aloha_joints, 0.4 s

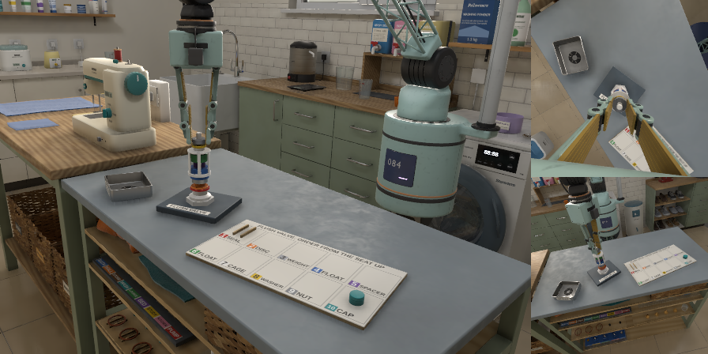R joints 5 44 80 0 56 121, 926 -82 200, 0 0 -100, -80 59 0, 32. Torso joints 147. Camera 1529 843 477, -63 -70 -33, -75 66 3
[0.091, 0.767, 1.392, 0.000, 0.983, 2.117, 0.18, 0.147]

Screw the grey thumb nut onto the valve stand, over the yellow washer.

[0.091, 0.767, 1.392, 0.000, 0.983, 2.779, 0.00, 0.147]
